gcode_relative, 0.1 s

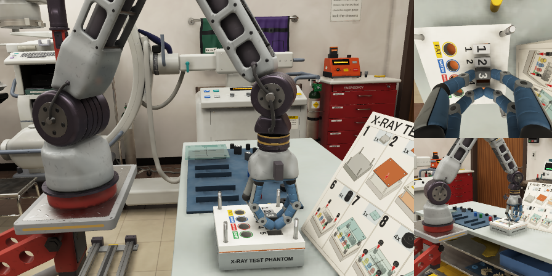R 698 -178 70, 1 0 -100, 100 -3 1, 23, tips 18 -19 147, 18 20 147, -18 7 143, -18 -5 143. Base. Camera 540 -774 405, 5 96 -26, 100 -6 -3

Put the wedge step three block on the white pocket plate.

G91 G1 X0.0 Y0.0 Z0.0 A0.0 B0.0 C0.0 S24.7
M100 (index) 0.0 1.2 0.8
